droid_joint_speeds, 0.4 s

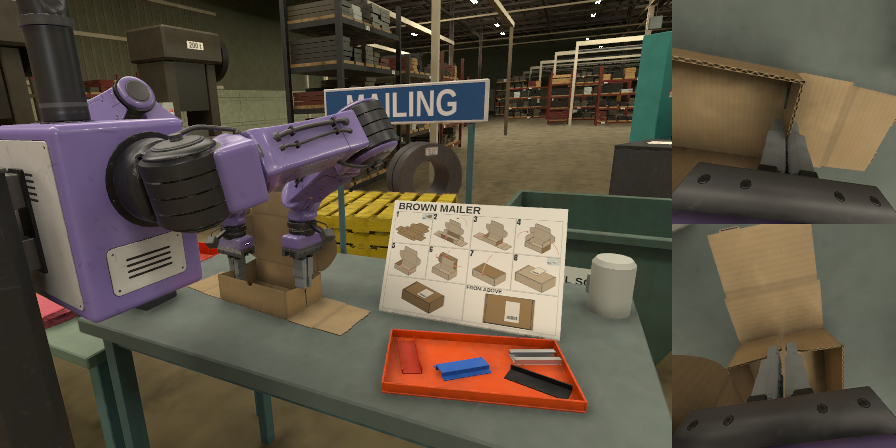R joints 101 20 58 93 -55 -75 -5, 473 -59 71, -6 0 -100, -100 -1 6, 10. L joints 120 16 25 103 -48 -40 64, 468 169 34, 0 0 -100, -1 100 0, 6. Torso joints 833. Base. Camera -247 -694 476, 78 57 -27, 58 -81 -4

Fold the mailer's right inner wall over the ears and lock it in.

[0.13, 0.04, 0.02, 0.07, 0.16, -0.05, 0.15, 0.87, 0.02, 0.00, -0.01, 0.03, -0.02, 0.02, 0.01, 1.00, 0.000, 0.000, 0.000, 0.000]
